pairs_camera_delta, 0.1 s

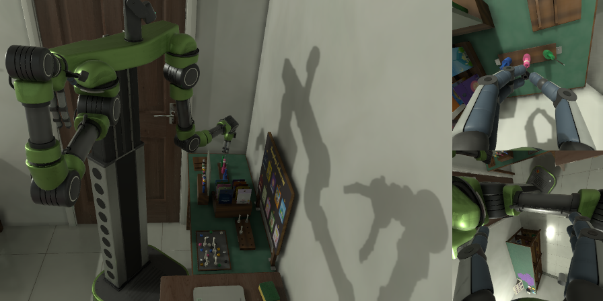R -438 -136 1008, -7 50 86, 4 87 -50, 126, tips 0 -75 146, 12 74 147, -12 74 147. L -1 -4 2241, -17 82 54, 17 -52 84, 5, tips 0 11 146, 12 -11 147, -12 -12 147. Base. Camera 2165, 9 -82 -56

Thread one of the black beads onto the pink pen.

R: position x=+0 y=+0 z=+0 | L: position x=-1 y=+5 z=+5 rotation rx=+0.1 ry=+0.0 rz=+0.0 grip=-4 thumb thumb_x=+0 thumb_y=-2 thumb_z=-1 index index_x=+0 index_y=+2 index_z=-1 middle middle_x=+0 middle_y=+1 middle_z=+0 | base forward=+0 left=+0 turn_left=+0.0
